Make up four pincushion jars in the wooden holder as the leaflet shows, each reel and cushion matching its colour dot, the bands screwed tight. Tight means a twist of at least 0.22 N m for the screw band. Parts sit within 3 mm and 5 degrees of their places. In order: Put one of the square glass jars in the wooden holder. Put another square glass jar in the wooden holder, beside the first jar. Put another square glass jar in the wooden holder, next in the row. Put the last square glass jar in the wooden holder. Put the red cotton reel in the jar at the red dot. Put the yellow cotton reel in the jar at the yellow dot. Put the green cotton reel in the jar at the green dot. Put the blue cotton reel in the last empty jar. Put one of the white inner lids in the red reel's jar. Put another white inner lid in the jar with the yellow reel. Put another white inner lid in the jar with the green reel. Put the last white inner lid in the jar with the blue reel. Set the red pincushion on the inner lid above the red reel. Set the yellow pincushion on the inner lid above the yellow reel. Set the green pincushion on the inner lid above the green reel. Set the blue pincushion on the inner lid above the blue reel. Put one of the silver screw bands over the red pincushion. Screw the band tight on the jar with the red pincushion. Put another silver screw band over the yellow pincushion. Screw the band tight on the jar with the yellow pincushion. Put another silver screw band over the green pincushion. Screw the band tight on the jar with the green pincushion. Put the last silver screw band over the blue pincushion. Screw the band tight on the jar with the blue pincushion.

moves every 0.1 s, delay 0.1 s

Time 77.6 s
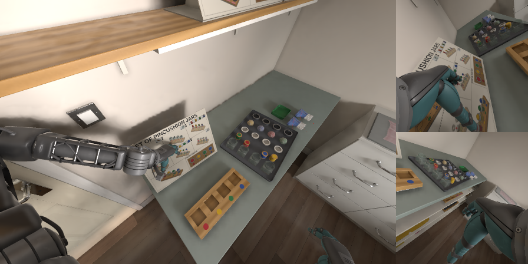C553 R597652241500600500549500587096t515488623i521606624m504606625r487607622e558641142 L466645318500600501450501413096t515512623i521394624m504394625r488394622e369562292 E530553

B505498508
Lr498500500 B505498508
B505498508
B505499507
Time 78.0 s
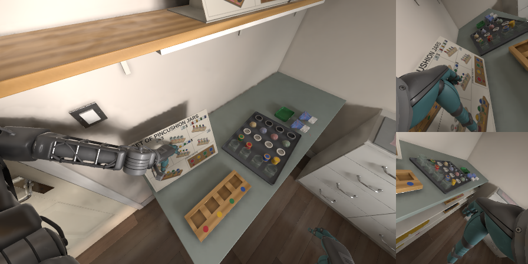C552 R595655240500600500549500587096t515488623i521606624m504606625r487607622e555644142 L464649318500600501450501413096t515512623i521394624m504394625r488393622e367565292 E530553

B505498507
Lr499499500 B505498508
B505498508
B504498507
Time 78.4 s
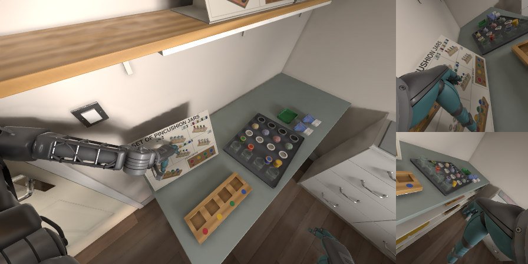C552 R601653239500600500549500587096t515488623i521606624m504606625r487607622e561642140 L470646317500600500450501413096t515512623i521394624m504394625r488393622e373562291 E530553

B504498507
B504498507
B505499507
B505499506
